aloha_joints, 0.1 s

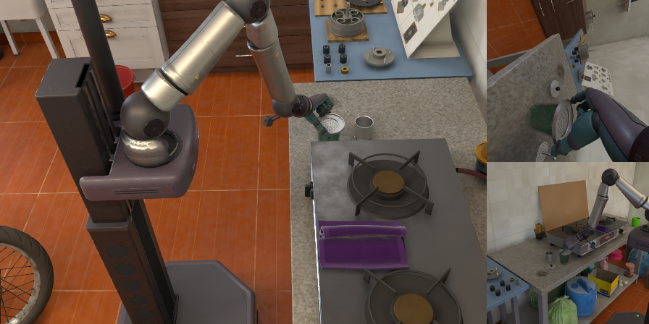R joints -29 56 0 109 -20 -38 -46, 519 294 94, 62 -5 -78, 11 99 2, 63, tips 14 -6 125, 15 99 126, 6 45 63, -10 43 56, -22 42 51. Torso joints 811. Base. Camera 371 -924 1187, -7 70 -72, 100 2 -8
[-0.513, 0.970, 0.007, 1.909, -0.345, -0.658, -0.800, 0.65, 0.014, -0.006, 0.125, 0.015, 0.099, 0.126, 0.006, 0.045, 0.063, -0.010, 0.043, 0.056, -0.022, 0.042, 0.051, 0.811, 0.000, 0.000, 0.000]

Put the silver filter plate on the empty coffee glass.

[-0.509, 0.971, 0.008, 1.909, -0.353, -0.659, -0.799, 0.63, 0.014, -0.006, 0.125, 0.016, 0.098, 0.126, 0.006, 0.045, 0.062, -0.010, 0.042, 0.056, -0.021, 0.041, 0.052, 0.811, 0.000, 0.000, 0.000]
